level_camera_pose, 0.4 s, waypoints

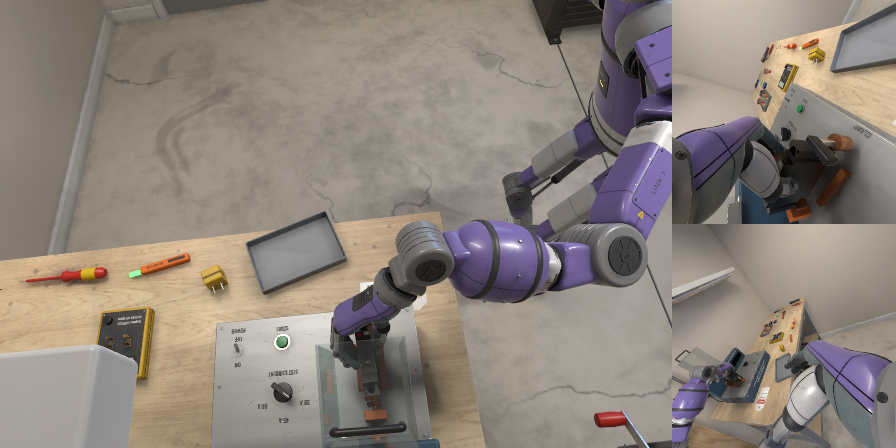R 154 570 805, 17 46 -87, -98 19 -9, 96, tips 15 -12 123, 21 106 124, 4 106 125, -13 107 122. L -43 785 177, 4 85 -53, 100 -4 1, 18, tips 16 -28 125, 21 -62 126, 5 -60 125, -13 -58 121. Camera 978, -10 88 46, 99 11 0
R538642451517546413402519491096t500500500i500500500m500500500r500500500 L489696294504585447600496501018t500500500i500500500m500500500r500500500

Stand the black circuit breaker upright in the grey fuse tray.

R538643451 L476694298495585447599496484004t502468487i499518493m500511495r500504498
